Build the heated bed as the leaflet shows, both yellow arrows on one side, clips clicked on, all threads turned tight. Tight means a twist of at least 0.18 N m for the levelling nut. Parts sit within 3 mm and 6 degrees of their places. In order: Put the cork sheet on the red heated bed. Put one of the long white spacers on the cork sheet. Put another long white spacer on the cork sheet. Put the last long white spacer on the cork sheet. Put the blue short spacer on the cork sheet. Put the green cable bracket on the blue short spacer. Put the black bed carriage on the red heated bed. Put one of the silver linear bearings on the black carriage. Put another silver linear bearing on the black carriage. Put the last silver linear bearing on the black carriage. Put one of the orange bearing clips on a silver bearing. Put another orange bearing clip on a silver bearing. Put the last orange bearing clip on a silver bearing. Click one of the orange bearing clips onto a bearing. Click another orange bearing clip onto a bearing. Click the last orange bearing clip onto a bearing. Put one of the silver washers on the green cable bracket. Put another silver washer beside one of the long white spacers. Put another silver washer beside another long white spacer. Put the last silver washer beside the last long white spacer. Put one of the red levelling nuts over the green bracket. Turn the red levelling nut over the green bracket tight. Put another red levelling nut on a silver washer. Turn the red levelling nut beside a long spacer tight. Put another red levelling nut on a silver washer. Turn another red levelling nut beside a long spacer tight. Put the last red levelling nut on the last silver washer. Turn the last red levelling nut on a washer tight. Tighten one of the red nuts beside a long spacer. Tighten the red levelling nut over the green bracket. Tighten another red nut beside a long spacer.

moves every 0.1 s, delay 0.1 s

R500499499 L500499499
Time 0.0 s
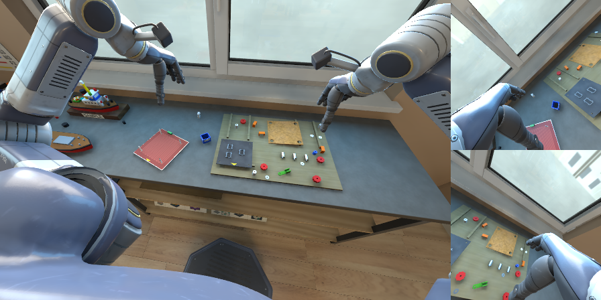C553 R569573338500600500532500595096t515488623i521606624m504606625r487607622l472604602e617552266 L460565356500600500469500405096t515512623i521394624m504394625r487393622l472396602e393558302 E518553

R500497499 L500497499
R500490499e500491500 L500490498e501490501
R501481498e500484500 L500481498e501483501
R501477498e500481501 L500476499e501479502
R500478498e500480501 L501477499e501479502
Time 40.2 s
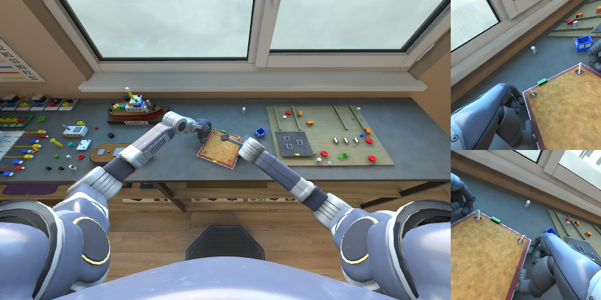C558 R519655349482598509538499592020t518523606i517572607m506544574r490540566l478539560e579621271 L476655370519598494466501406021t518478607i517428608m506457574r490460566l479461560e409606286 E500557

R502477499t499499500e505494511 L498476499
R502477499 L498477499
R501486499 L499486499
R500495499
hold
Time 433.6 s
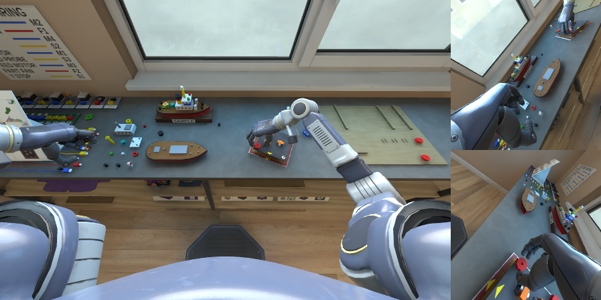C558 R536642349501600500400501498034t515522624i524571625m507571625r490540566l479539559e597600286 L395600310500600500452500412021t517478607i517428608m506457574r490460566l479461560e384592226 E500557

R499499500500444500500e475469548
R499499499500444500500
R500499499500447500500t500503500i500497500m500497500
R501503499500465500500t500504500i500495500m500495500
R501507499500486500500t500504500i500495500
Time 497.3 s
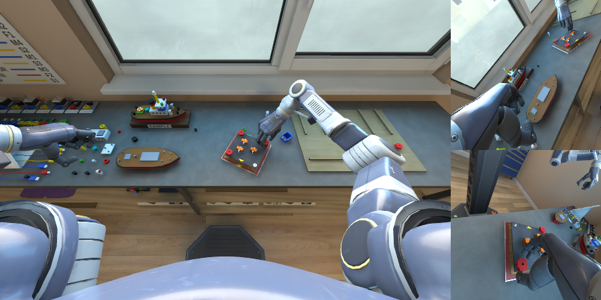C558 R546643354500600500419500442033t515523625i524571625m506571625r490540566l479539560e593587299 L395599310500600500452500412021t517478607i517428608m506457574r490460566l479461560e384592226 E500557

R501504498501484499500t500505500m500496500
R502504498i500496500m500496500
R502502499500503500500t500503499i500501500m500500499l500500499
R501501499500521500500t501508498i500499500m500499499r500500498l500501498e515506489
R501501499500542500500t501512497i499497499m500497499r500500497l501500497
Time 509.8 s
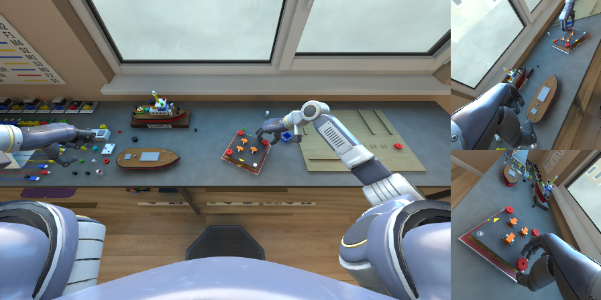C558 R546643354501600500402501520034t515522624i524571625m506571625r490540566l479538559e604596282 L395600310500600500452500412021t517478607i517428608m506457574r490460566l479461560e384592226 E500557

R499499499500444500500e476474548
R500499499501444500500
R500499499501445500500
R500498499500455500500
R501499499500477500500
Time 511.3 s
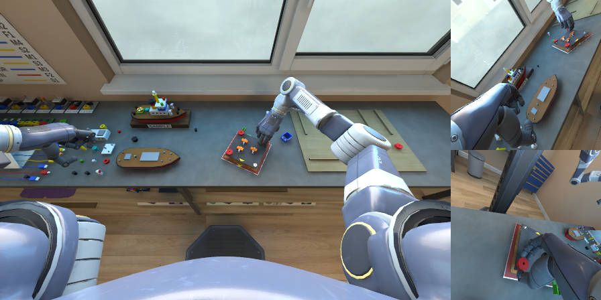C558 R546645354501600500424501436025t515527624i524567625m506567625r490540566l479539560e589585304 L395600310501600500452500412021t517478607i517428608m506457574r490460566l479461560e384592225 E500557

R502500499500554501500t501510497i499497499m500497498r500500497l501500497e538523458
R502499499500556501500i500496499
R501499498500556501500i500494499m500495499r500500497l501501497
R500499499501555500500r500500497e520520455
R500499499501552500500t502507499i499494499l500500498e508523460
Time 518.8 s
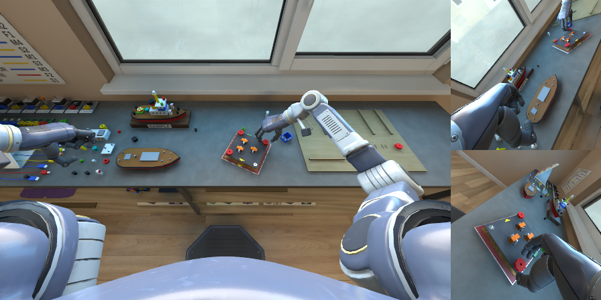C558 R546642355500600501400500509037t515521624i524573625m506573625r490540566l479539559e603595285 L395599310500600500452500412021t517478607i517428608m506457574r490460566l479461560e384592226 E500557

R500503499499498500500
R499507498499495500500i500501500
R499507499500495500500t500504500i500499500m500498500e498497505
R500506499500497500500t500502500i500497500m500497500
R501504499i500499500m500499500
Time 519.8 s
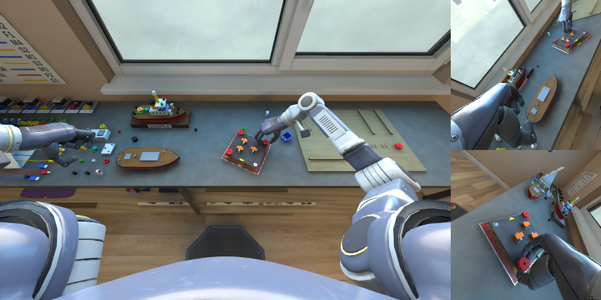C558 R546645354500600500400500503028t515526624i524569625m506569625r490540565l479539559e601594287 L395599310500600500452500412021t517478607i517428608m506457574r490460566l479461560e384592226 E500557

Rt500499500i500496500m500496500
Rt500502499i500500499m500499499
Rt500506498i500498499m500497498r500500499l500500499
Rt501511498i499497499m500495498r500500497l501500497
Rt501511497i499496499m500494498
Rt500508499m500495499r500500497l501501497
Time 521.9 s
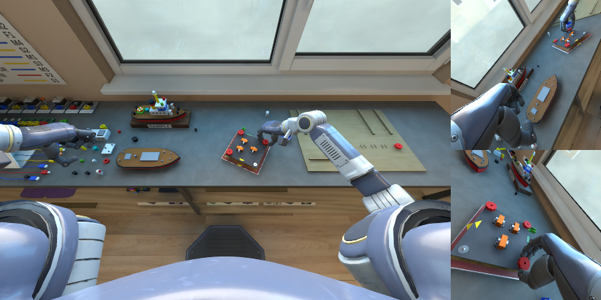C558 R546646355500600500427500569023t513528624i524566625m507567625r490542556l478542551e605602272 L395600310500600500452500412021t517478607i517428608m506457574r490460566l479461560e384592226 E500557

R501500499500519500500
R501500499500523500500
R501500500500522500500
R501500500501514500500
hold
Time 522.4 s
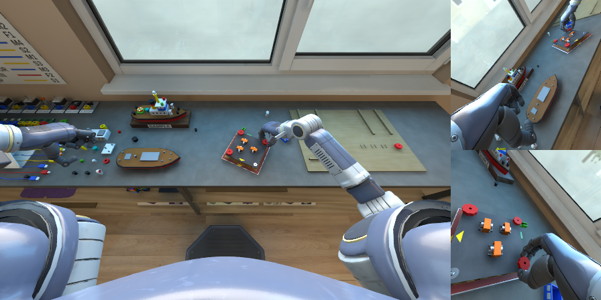C558 R546646355500600500453500589023t514528624i524566625m506566625r490543556l478542551e603606269 L395600310501600500452500412021t517478607i517428608m506457574r490460566l479461560e384592226 E500557

R500500499500501500500t506510498i499495499
hold
hold
R500501499500514500500
R500501499500529500500e485514499
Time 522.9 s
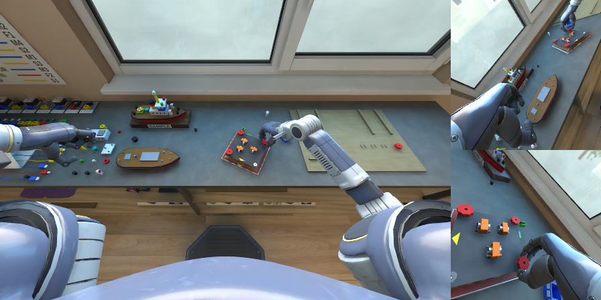C558 R546646355500600500462500593022t515528624i524567625m506565625r490543556l478542551e601608268 L395599310500600500452500412021t517478607i517428608m506457574r490460566l479461560e384592226 E500557

R498500499500535500500
R498500499500533500500
R500500499501521500500
hold
R501500499500502500500
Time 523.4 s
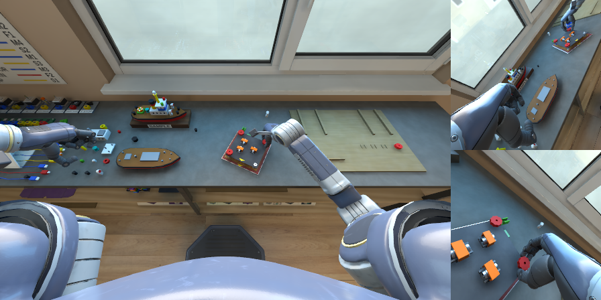C558 R546646355500600500505500600023t515528624i524566625m506566625r490543556l478542551e594614269 L395600310501600500452500412021t517478607i517428608m506457574r490460566l479461560e384592226 E500557

hold
R501500499500499500500t503508498i499496499m500498499
R501499499500494500500t501503500i500499500m500499500
R501499499500489500500t500499500i500501500m500501500e510493500
R500497500500490500500t500498500i500502500m500502500
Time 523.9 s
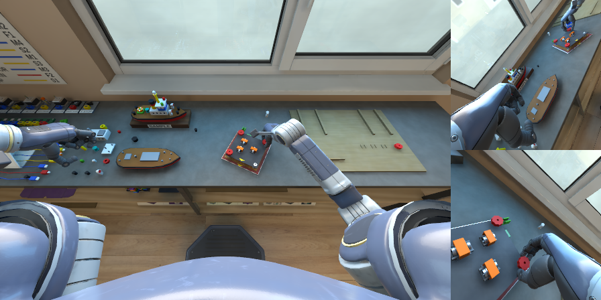C558 R546646355500600500497500600024t515527625i524567625m506566625r490543556l478542551e596613269 L395600310501600500452500412021t517478607i517428608m506457574r490460566l479461560e384592226 E500557

R500495499500495500500t500500499i500500499m500500499
R500491499500497500500t500499500i500501500m500501500
R501489499500495500500t500494500i500505500m500505500r500500501l500500501
R500492499500480500500t500494500m500506500r500499504l500499504
R501497499500463500500t500496500l500499503
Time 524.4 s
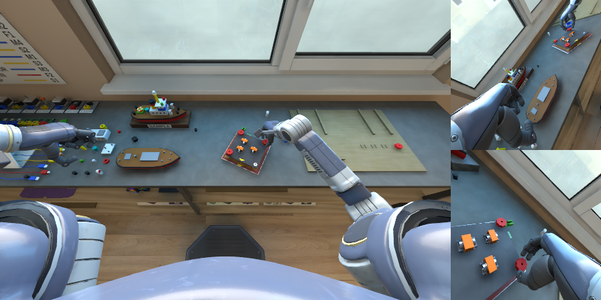C558 R546642354501600500478500598034t515522624i524572625m506571625r490542557l478541552e600609270 L395599310501600500452500412021t517478607i517428608m506457574r490460566l479461560e384592226 E500557

R502500499499456501500r500498506l501498505
R502500500500455501500r500500504l500499503
R501499500500454501500r500500504l500500503
R500499500500454501500r500500502l500500502
R500499499500454501500r500500502
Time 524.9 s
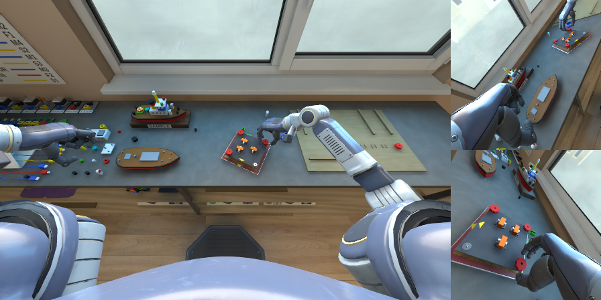C558 R546642355501600499413501548037t515521624i524573625m506573625r490541564l478540557e606598277 L395599310500600500452500412021t517478607i517428608m506457574r490460566l479461560e384592226 E500557

R500499499501457501500l501500501
R499498499501473501500r500500502l501500501e493488521
Rr500499501
Rr500499501
R501500499l500499501
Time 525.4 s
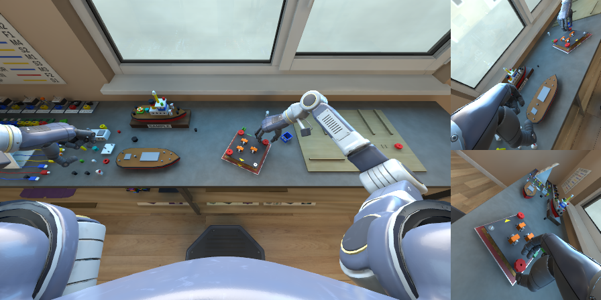C558 R546642354500600500400500509037t515521624i524573625m506573625r490540566l479540559e603593286 L395599310500600500452500412021t517478607i517428608m506457574r490460566l479461560e384592226 E500557

R501501499500500500500
R501503499500497500500
R500506499500494500500t500501500
R500507499500495500500t500505499i499498500m500499500r500500499l500500499
R501506499500497500500t500503500i500497500m500497500r500501500l501500500
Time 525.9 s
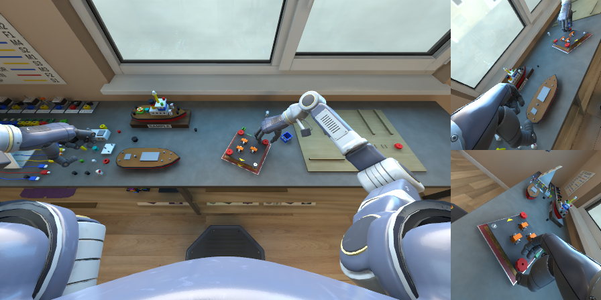C558 R546644354500600500400500503036t515522624i524573625m506573625r490540566l478539560e602594287 L395599310500600500452500412021t517478607i517428608m506457574r490460566l479461560e384592226 E500557

R501504499i500499500m500499500r500500499
Rt500506499i500498499m500497499r500500499l501501499
R500500499t500501500i499500500m501500500r500499500l500501500
R500500499t500504499i500498500m500498500r500500499l500500499
Rt501506499i500496500m500497500r500500497l500500498
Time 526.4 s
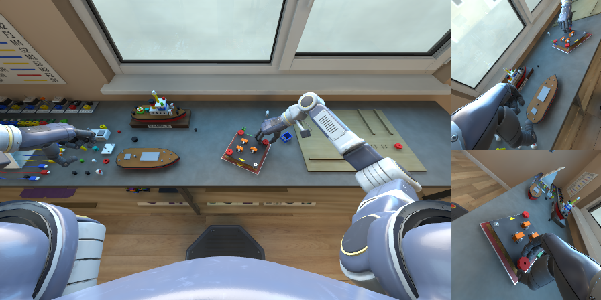C558 R546645354500600500400500502029t515526624i523570625m506570625r490540565l479539559e602594287 L395599310500600500452500412021t517478607i517428608m506457574r490460566l479461560e384592226 E500557

Rt501509498i500495499m500496499
Rt501509498i500495499m500496499r500500497l501500497
Rt501509498m500496499r500500497l501501498
R500500499500501500500l501501498
R500500499500502500500r500500497l500500498
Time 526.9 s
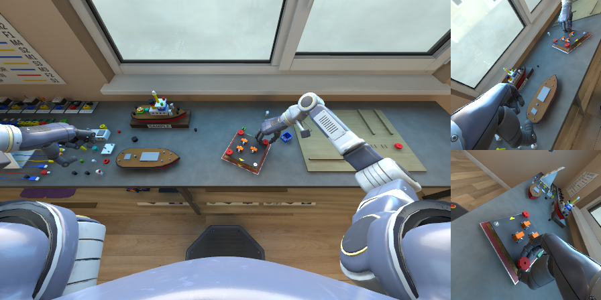C558 R546646354500600500400500503024t515528624i524567625m506567624r490540561l479540555e602594287 L395599310500600500452500412021t517478607i517428608m506457574r490460566l479461560e384592226 E500557

R500501499500503500500t501509498l500500498
R500501499500506500500r500501497l500500498
R500501499500516500500i499496500l500501498
R500501499500525500500
R500501499500529500500e509508478
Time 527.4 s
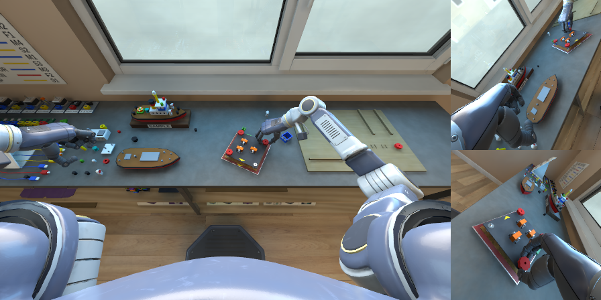C558 R546646354500600500402500520024t514528624i524566625m506567624r490541557l479541552e603596284 L395599310500600500452500412021t517478607i517428608m506457574r490460566l479461560e384592226 E500557

R500500499500530500500t503510498m500495499r499501499l500501499
R500500499501530500500
R500500500501528500500
R500499500500518500500t505510498i499496499r500502499
hold
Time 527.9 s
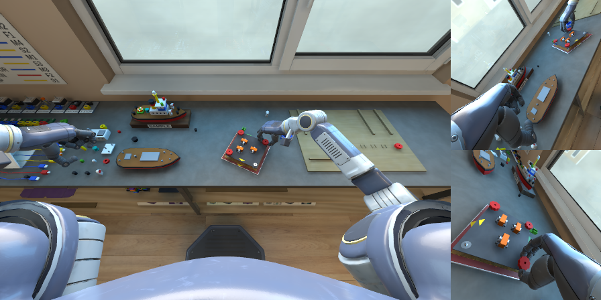C558 R546646355500600500427500568023t512529624i524566625m506567625r490542556l478542551e606602272 L395600310500600500452500412021t517478607i517428608m506457574r490460566l479461560e384592226 E500557

hold
Rt507511498
R500500498500502500500
R500500498500510500500
R500500498500519500500
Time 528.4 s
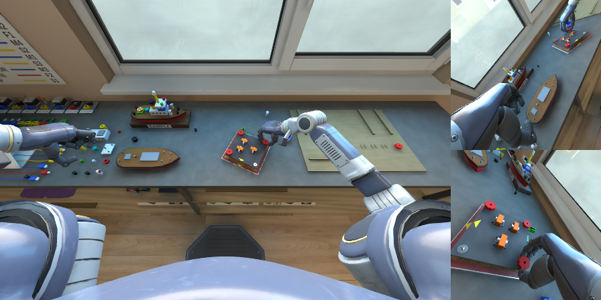C558 R546646355500600500431500573023t513529624i524567625m506566625r490543556l478542551e605602271 L395600310500600500452500412021t517478607i517428608m506457574r490460566l479461560e384592226 E500557

R499500498500523500500t508510497i499494498e496508493
R500500499500522500500
R501499500500514500500
hold
hold
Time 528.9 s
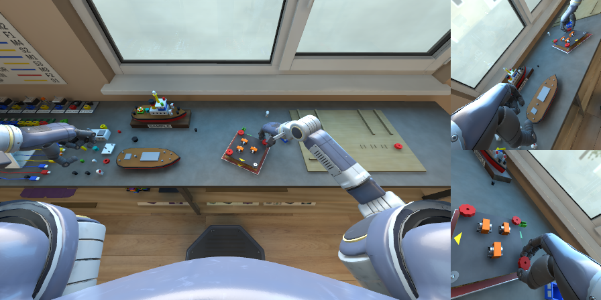C558 R546646354500600500455500589023t516529624i524566625m506567625r490543556l478542551e604606269 L395600310501600500452500412021t517478607i517428608m506457574r490460566l479461560e384592226 E500557

R501499500500509500500t504513497i498494499m499494499
R501500500500517500500t505521493i498490497m499491496r500500501
R501500499501520500500t505524492i498489497m499490496
R501499499501521500500t505525491i498488496m500489496
R501499500500521500500r500500499
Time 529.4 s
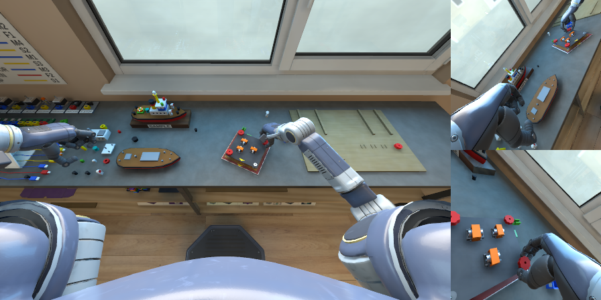C558 R546646354500600500481500598021t515529624i524565625m506566625r490543557l478542551e599611268 L395600310501600500452500412021t517478607i517428608m506457574r490460566l479461560e384592226 E500557

R501500500500520500500e489507506
R502499500500520499500
R502499500500519499500
R502500500500513500500
hold
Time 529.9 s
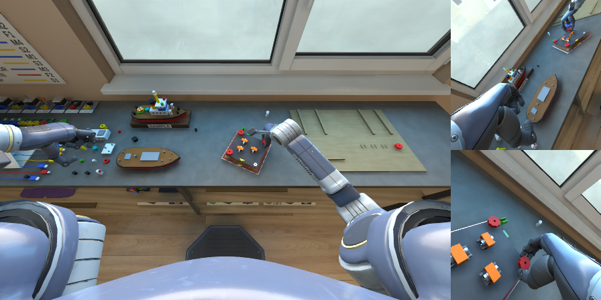C558 R546646354500600500514500599021t514529624i524565625m506566625r490543556l478542551e593614270 L395600310501600500452500412021t517478607i517428608m506457574r490460566l479461560e384592226 E500557

Rt508524492i497489497
hold
R502499499500499500500t506518495i498492498m500492497
R502499499500494500500t502506498i500497499m500497499
R502499499500489500500t500499500i501500500m500501500
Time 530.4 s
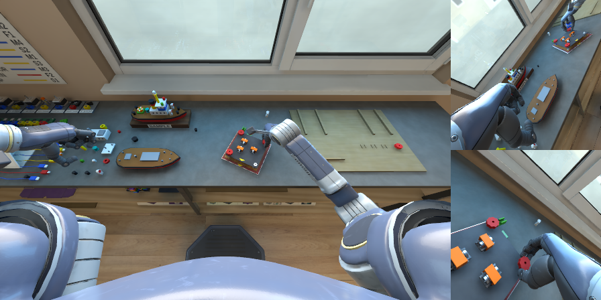C558 R546646354500600500512500599022t514529624i524565625m506566625r490543556l478542551e593614270 L395600310501600500452500412021t517478607i517428608m506457574r490460566l479461560e384592226 E500557

R502497499500490500500t499498500i500502500m500502500
R502495499500494500500t499500500i500501500m500501500
R501491499500497500500t499499500i499501500m500502500
R500488499500498500500t500494500i500505500m500505500r500499501l500499501
R500484499t501493500i499507500r500499502e506491508
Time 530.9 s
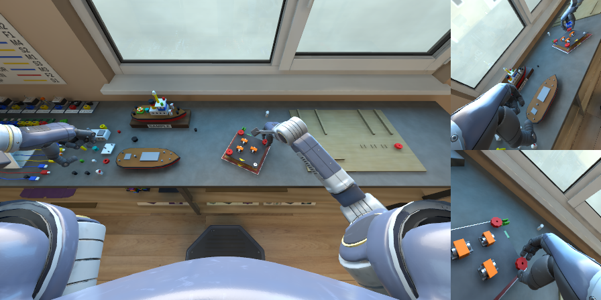C558 R546643354500600500500500600029t513526624i524569625m506570625r490543556l478542551e596612270 L395599310501600500452500412021t517478607i517428608m506457574r490460566l479461560e384592226 E500557

R500480499500499500500t501495500i499504500r500498506l501498505
R500478499r500499504l501499504
R500480499r500497504
R500488499r500498503l501499503
R500496499r500499503
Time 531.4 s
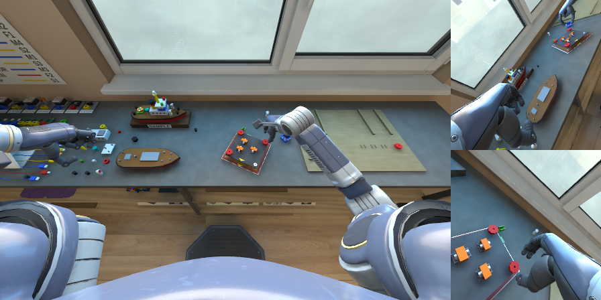C558 R546633354500600500499500600037t514521624i524573625m506573625r490539562l479540556e598608274 L395600310501600500452500412021t517478607i517428608m506457574r490460566l479461560e384592226 E500557

Rt501500500r500500502l500499503
Rr500500502
Rr500501501 B500499500
Rr500501501 B500494500
Rr500501501 B500486500
B500475500
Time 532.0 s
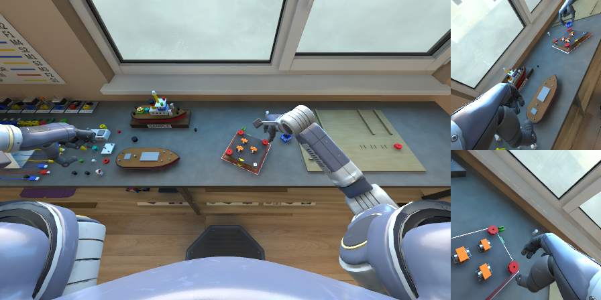C558 R546633354501600500499500600037t515520624i524573625m506573625r490540565l479539559e599608275 L395600310501600500452500412021t517478607i517428608m506457574r490460566l479461560e385592226 E500557

B500465501
B500457501
B500449501
B500443500
B500438501
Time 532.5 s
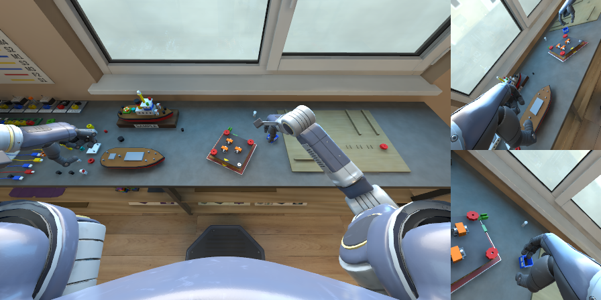C558 R547633355500600500499500600037t515520624i524573625m506573625r490540566l479539559e599608274 L395600310501600500452500412021t517478607i517428608m506457574r490460566l479461560e384592226 E500557

B500435501
B500433501
B500433501
B500434501
B500437501
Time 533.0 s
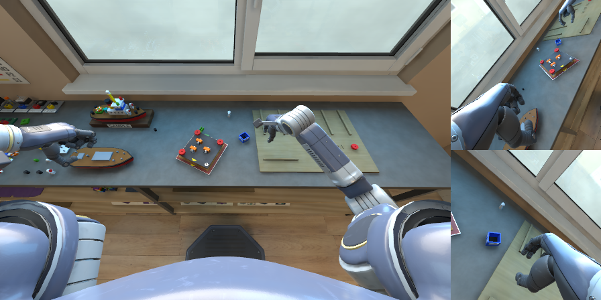C558 R546633354500600500499500600037t515520624i524573625m506573625r490540566l479539559e601608275 L395599310500600500452500412021t517478607i517428608m506457574r490460566l479461560e387592226 E500557

R500499499 B500442501
B500448501
B500454501
B500462500
B500472500
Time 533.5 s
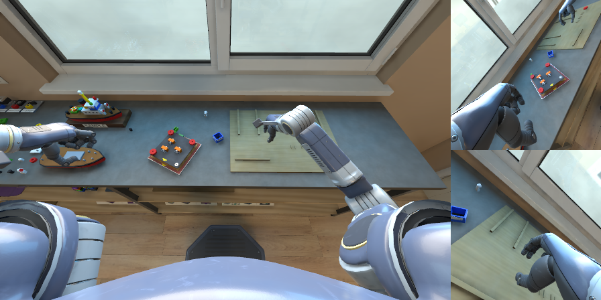C558 R546633354500600500499500600037t515520624i524573625m506573625r490540566l479539559e597608275 L394599310500600500452500412021t517478607i517428608m506457574r490460566l479461560e383592226 E500557

B500482500
B500492501
hold
hold
hold
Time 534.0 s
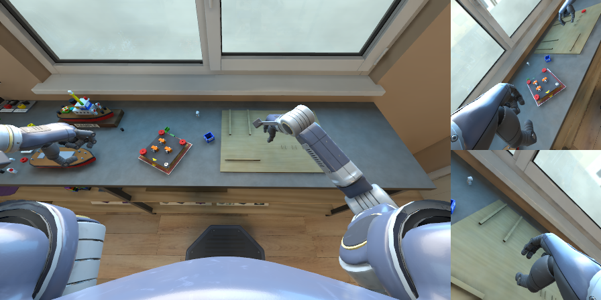C558 R546633354500600500499500600037t515520624i524573625m506573625r490540566l479539559e597608275 L394599310500600500452500412021t517478607i517428608m506457574r490460566l479461560e383592226 E500557

hold
hold
R512500499500494500500
R523499498500489500500t500499500i500501500m500502500
R536499497500487500500
